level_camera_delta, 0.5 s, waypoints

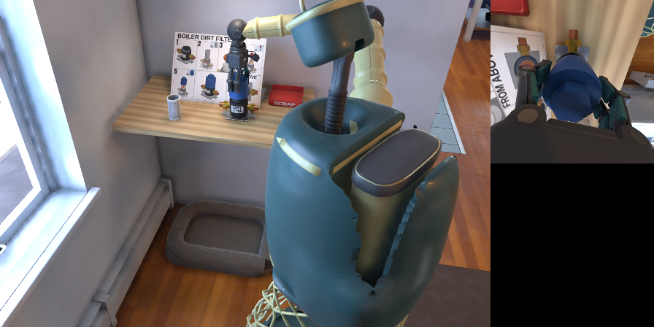R -26 840 1654, 0 100 -1, -42 -1 -91, 78. Base. Camera 987, 0 60 80, 100 0 0

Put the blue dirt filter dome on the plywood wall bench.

R505436497501507499490 B500500500
